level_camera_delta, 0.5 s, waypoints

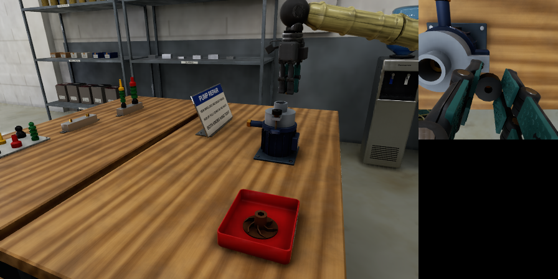R 265 174 911, 1 100 1, 64 -2 77, 26. Camera 390, -1 36 93, 100 3 0

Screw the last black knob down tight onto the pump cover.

R486519495499482501489
